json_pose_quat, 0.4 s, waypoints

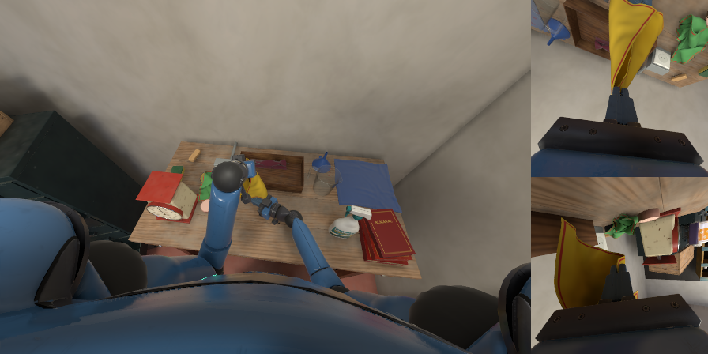R 470 121 127, 42 89 -19, -91 43 0, 2. L 484 124 363, 70 -1 -71, -12 98 -13, 2. Base. Camera 101 8 879, 55 7 -83, 12 -99 0
{"right": {"position": [0.470, 0.121, 0.127], "rotation": [0.539, -0.414, 0.650, 0.340], "gripper": 0.002}, "left": {"position": [0.484, 0.124, 0.363], "rotation": [0.376, -0.083, 0.922, -0.038], "gripper": 0.002}, "base": [0.000, 0.000, 0.000]}

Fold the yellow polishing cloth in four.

{"right": {"position": [0.476, 0.075, 0.136], "rotation": [0.503, -0.463, 0.674, 0.278], "gripper": 0.000}, "left": {"position": [0.488, 0.124, 0.363], "rotation": [0.347, -0.152, 0.920, -0.099], "gripper": 0.000}}
